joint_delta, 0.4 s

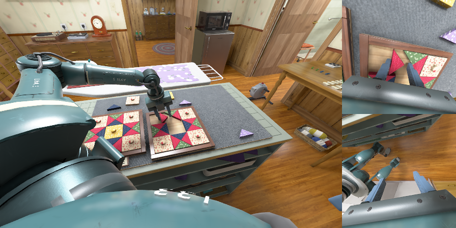R joints 110 52 -102 113 -64 88 4, 374 -184 175, -19 13 -97, 81 -55 -23, 75. L joints 96 77 -111 110 -93 63 -96, 428 359 36, 17 -13 -98, 76 -61 22, 44. Torso joints 395. Base. Head 38 43. Camera 94 52 469, 57 46 -68, 62 -78 0

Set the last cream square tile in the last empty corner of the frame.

L495469505482504496512500 B500500500
